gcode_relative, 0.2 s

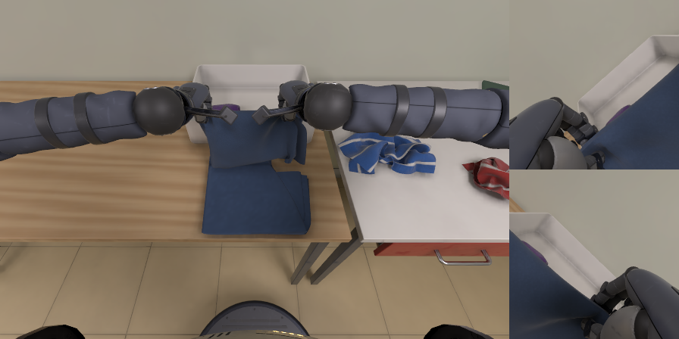R 575 -79 1021, 34 1 -94, 92 18 34, 2, tips 19 45 121, 20 62 125, 4 61 124, -12 57 122, -27 58 109. L 568 122 1021, 34 1 -94, -94 9 -34, 4, tips 15 -44 122, 20 -63 126, 4 -62 125, -13 -57 122, -27 -58 109. Base. Head 0 53. Camera 125 0 1390, 61 0 -80, 0 -100 0

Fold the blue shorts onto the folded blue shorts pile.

T1 G91 G1 X-0.2 Y-0.1 Z-0.3 A0.0 B0.0 C0.0 S0.0
T2 G91 G1 X0.0 Y0.0 Z0.0 A0.0 B0.0 C0.0 S0.0
